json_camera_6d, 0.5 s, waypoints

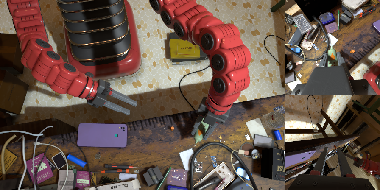R -42 41 854, 81 39 45, 58 -69 -44, 32. L 182 122 815, -17 67 72, -90 -40 16, 29. Camera 888, 0 -24 -97
{"right": {"position": [-0.042, 0.041, 0.854], "rotation": [-0.135, -0.616, 0.776, 0.576, -0.686, -0.444], "gripper": 0.032}, "left": {"position": [0.182, 0.122, 0.815], "rotation": [-0.398, 0.625, -0.671, -0.902, -0.401, 0.161], "gripper": 0.029}}

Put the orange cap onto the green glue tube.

{"right": {"position": [0.052, 0.075, 0.828], "rotation": [-0.635, -0.343, 0.693, 0.555, -0.826, 0.099], "gripper": 0.032}, "left": {"position": [0.192, 0.078, 0.780], "rotation": [-0.508, 0.023, -0.861, -0.768, -0.466, 0.440], "gripper": 0.027}}
